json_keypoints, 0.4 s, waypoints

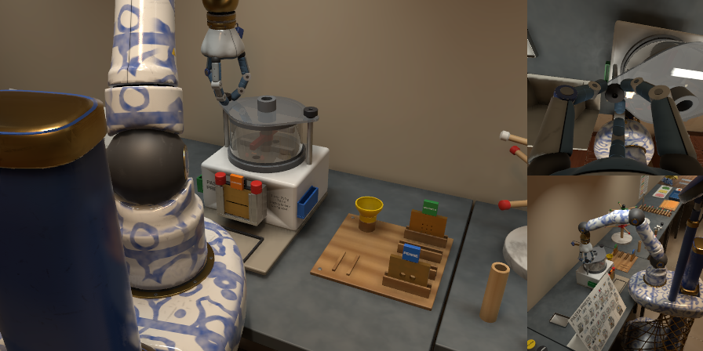R 527 36 259, -1 0 -100, -58 -81 0, 26, tips 0 -21 146, 17 8 146, -14 18 147. Base. Camera -509 -299 654, 85 21 -48, 23 -97 -2
{"arm": {"points": [528.3, 35.6, 378.9, 540.7, 54.6, 258.9, 513.8, 17.2, 259.0], "thumb": [0.0, -21.3, 146.0], "index": [17.3, 7.5, 145.9], "middle": [-14.5, 18.0, 146.6]}, "base": [0.0, 0.0, 0.000]}

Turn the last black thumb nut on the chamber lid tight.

{"arm": {"points": [528.2, 35.9, 378.7, 543.4, 60.7, 258.7, 510.9, 11.9, 258.8], "thumb": [0.0, -26.3, 146.0], "index": [23.6, 14.7, 146.5], "middle": [-24.1, 15.5, 146.7]}, "base": [0.2, -0.1, -0.001]}
